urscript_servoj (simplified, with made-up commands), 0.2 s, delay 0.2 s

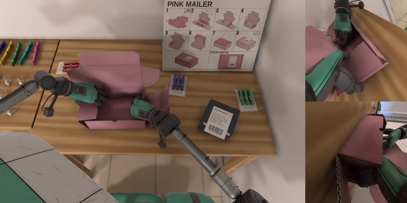R joints 19 42 -37 113 38 -31 -65, 524 -94 25, 81 -2 -58, 2 100 -1, 0, tips 15 40 123, 19 52 125, 6 50 125, -10 43 56, -22 42 51. L joints 65 47 -69 95 92 -58 -56, 504 102 45, 14 1 -99, 1 100 1, 49, tips 15 -10 123, 21 -73 124, 4 -76 124, -12 -78 122, -29 -99 105. Torso joints 221. Base. Camera 109 -143 781, 49 0 -87, 0 -100 0
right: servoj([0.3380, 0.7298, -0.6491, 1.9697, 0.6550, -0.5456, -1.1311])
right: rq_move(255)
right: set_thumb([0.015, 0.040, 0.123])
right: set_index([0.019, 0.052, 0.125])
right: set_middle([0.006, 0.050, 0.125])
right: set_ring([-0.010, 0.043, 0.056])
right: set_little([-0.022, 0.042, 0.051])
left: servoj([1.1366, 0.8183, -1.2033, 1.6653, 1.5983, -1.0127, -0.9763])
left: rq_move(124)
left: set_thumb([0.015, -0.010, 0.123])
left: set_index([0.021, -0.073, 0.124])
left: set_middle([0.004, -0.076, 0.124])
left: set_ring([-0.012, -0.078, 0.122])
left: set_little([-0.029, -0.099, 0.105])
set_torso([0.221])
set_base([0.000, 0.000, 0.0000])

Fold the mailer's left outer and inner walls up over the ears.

right: servoj([0.3249, 0.7228, -0.6557, 1.9423, 0.6349, -0.4952, -1.1518])
right: set_thumb([0.019, 0.068, 0.110])
right: set_index([0.019, 0.036, 0.118])
right: set_middle([0.004, 0.037, 0.117])
right: set_ring([-0.010, 0.044, 0.056])
right: set_little([-0.021, 0.041, 0.052])
left: servoj([1.0927, 0.8180, -1.2100, 1.6357, 1.6015, -0.9704, -1.0030])
left: rq_move(188)
left: set_thumb([0.018, -0.049, 0.116])
left: set_index([0.021, -0.061, 0.123])
left: set_middle([0.004, -0.072, 0.124])
left: set_ring([-0.012, -0.074, 0.122])
left: set_little([-0.028, -0.094, 0.107])
set_torso([0.220])
set_base([0.000, 0.000, -0.0004])
